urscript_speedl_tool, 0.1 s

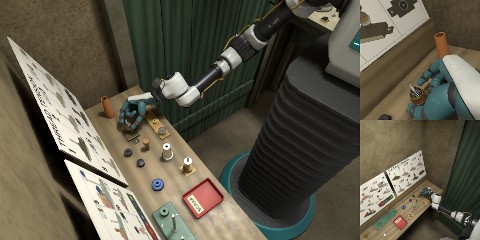R -199 716 515, -40 57 -71, -87 0 49, 21, tips 15 22 124, 15 72 125, 7 44 74, -10 40 66, -22 39 60. Base. Camera 774, -1 80 59, 100 1 0

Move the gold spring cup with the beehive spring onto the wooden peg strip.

speedl(in_tool([0.000, 0.000, 0.000, 0.00, 0.00, 0.00]), a=5)
rq_move(211)
set_thumb([0.001, 0.039, 0.000])
set_index([0.001, -0.048, 0.000])
set_middle([0.000, 0.000, 0.000])
set_ring([0.000, 0.000, 0.000])
set_little([0.000, 0.000, 0.000])
set_base([0.000, 0.000, 0.00])
